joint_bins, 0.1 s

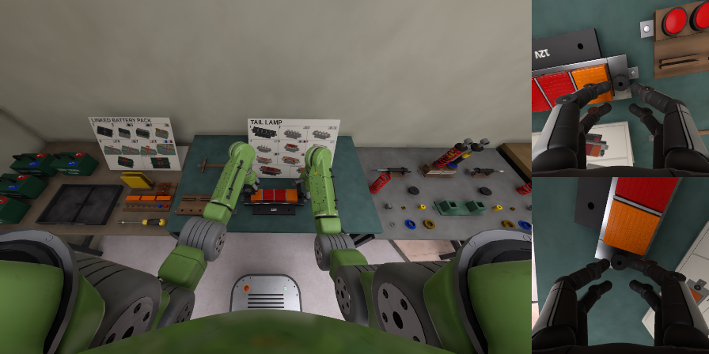R joints -2 8 16 81 131 133 114, 512 -186 58, 0 0 -100, 95 33 0, 27, tips 19 -22 147, 18 21 146, -18 21 147, -18 -21 146. L joints -14 -2 57 39 38 -115 -49, 525 85 67, 0 0 -100, 20 98 0, 27, tips 18 22 147, 18 -21 146, -18 -21 146, -18 21 147. Torso joints 835. Base. Head 0 57. Camera 104 -1 818, 54 0 -84, 0 -100 0

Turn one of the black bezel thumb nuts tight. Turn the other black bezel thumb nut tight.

128 128 127 127 130 125 130 55 128 128 128 128 128 128 128 128 128 128 128 128 129 126 130 127 128 129 169 53 128 128 128 128 128 128 128 128 128 128 128 128 129 128 128 128 128 128
